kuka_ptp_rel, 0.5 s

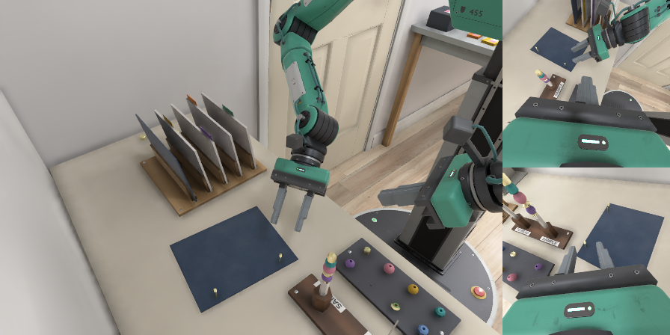R joints 13 41 -55 109 -4 -38 -131, 531 -136 79, 73 36 -58, 44 -90 0, 40. L joints 92 36 -128 120 34 -12 -138, 460 10 221, 14 -73 -67, -98 -18 0, 0. Torso joints 767. Base. Camera 851 152 617, -46 -58 -67, -77 64 -2

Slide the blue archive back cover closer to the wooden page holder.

R: PTP_REL {A1 1.14, A2 -3.26, A3 -0.75, A4 -5.23, A5 -1.13, A6 2.12, A7 -0.09}
R: GRIP(31.2)
L: PTP_REL {A1 0.02, A2 -0.02, A3 -0.03, A4 -0.04, A5 0.02, A6 0.05, A7 0.01}
L: GRIP(0.3)
